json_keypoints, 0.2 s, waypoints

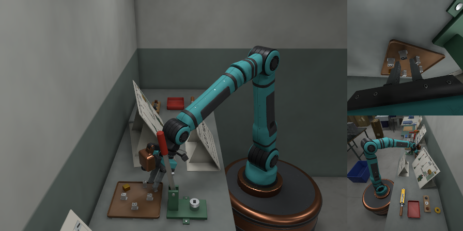R 661 459 47, 41 25 -88, -53 85 0, 25. Base. Camera 599 1356 795, -2 -89 -45, -100 3 -1
{"arm": {"points": [612.3, 428.8, 152.2, 673.3, 439.9, 47.0, 649.6, 478.0, 46.9]}, "base": [0.0, 0.0, 0.000]}

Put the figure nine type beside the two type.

{"arm": {"points": [612.8, 428.3, 137.4, 673.9, 439.4, 32.3, 650.2, 477.5, 32.1]}, "base": [0.0, 0.1, 0.000]}
